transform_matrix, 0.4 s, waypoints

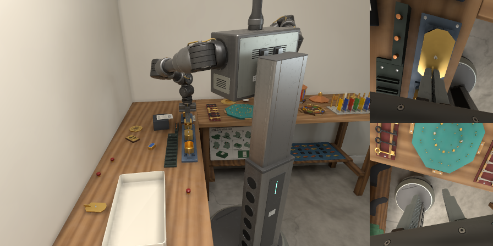R 440 -341 284, 0 0 -100, -1 -100 0, 40. L 501 104 90, 0 0 -100, -48 -88 0, 2. Base. Camera -756 787 762, 80 -42 -43, -48 -88 -4
right matrix: 1.000 -0.007 0.004 0.440 -0.007 -1.000 -0.002 -0.341 0.004 0.002 -1.000 0.284; gripper: 0.040
left matrix: 0.878 -0.479 0.004 0.501 -0.479 -0.878 0.000 0.104 0.003 -0.002 -1.000 0.090; gripper: 0.002
base: 0.000 0.000 0.000

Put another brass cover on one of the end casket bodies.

right matrix: 1.000 0.002 0.001 0.440 0.002 -1.000 -0.002 -0.341 0.001 0.002 -1.000 0.284
left matrix: 0.877 -0.479 0.029 0.500 -0.479 -0.878 -0.017 0.103 0.034 0.001 -0.999 0.086; gripper: 0.000
base: 0.000 0.000 -0.001
